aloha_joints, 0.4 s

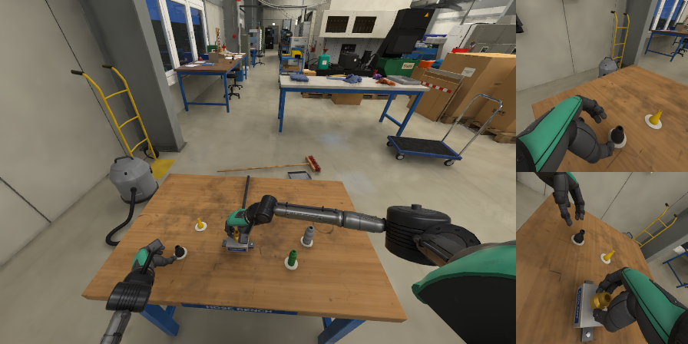R joints 48 40 -75 92 50 -40 11, 481 -76 820, -1 0 -100, 72 70 -1, 22, tips 13 29 124, 24 66 125, 5 65 124, -10 40 59, -21 39 53. L joints -9 12 -14 107 -16 -47 86, 479 168 828, 45 -43 -78, -70 -72 0, 43, tips 15 -18 124, 24 -76 125, 7 -76 125, -10 -40 66, -22 -39 60. Torso joints 346. Camera 100 -27 1416, 75 -25 -61, -30 -95 1
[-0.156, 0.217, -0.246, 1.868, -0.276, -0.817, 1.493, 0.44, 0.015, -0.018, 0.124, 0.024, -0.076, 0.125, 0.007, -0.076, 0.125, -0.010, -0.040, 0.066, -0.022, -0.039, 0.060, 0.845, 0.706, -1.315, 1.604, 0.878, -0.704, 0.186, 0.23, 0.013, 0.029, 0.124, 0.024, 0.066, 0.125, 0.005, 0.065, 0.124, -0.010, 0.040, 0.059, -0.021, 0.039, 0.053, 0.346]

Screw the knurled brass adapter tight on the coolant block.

[-0.155, 0.217, -0.245, 1.868, -0.275, -0.817, 1.493, 0.45, 0.015, -0.018, 0.124, 0.024, -0.075, 0.125, 0.006, -0.075, 0.125, -0.010, -0.041, 0.066, -0.021, -0.039, 0.060, 0.645, 0.565, -1.147, 1.695, 0.224, -1.131, 1.067, 0.07, 0.019, 0.054, 0.115, 0.022, 0.052, 0.121, 0.006, 0.053, 0.119, -0.010, 0.041, 0.057, -0.021, 0.040, 0.052, 0.346]
